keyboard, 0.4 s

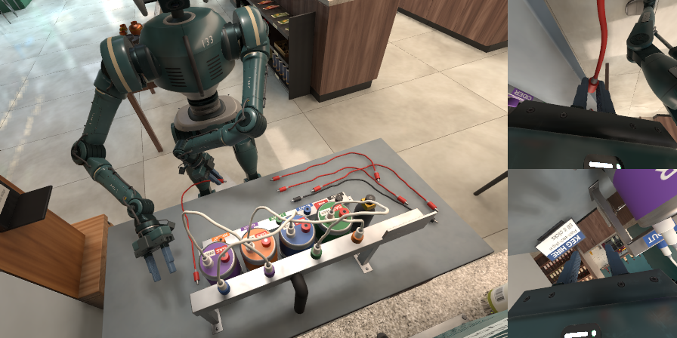R -334 721 236, 41 37 -83, 88 -38 27, 46. L -238 840 653, 49 87 -7, 16 -1 99, 16. Base. Camera 868, -8 76 64, 99 10 0

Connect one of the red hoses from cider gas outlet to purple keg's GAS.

R> a5 f27 w12 i4 e2 j6 L> x16
